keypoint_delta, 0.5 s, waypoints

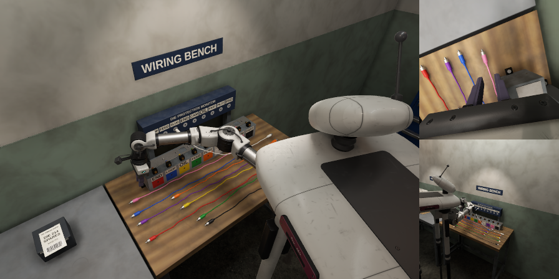R -320 904 766, -14 99 -9, -49 1 87, 24. Base. Camera 1872, 0 65 76, 100 1 0

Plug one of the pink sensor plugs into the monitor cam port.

R470588476504500498497500494 B500500500
